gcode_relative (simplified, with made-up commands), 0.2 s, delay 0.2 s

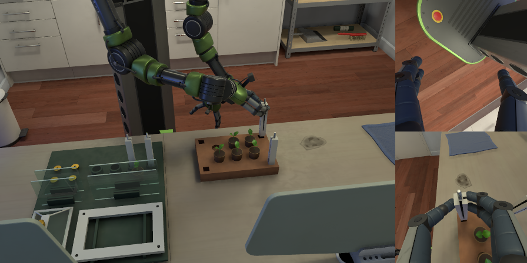R 534 169 920, 39 72 -58, 88 -47 1, 15, tips 0 -16 144, 12 15 145, -12 16 146. L 78 218 561, -28 -20 -94, -77 -53 34, 126, tips 0 75 145, 12 -74 147, -12 -74 147. Base. Camera 1287 -540 1640, -67 40 -63, 53 85 -3

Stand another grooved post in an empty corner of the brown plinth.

T1 G91 G1 X0.2 Y0.0 Z-4.7 A0.0 B0.0 C0.0 S0.1
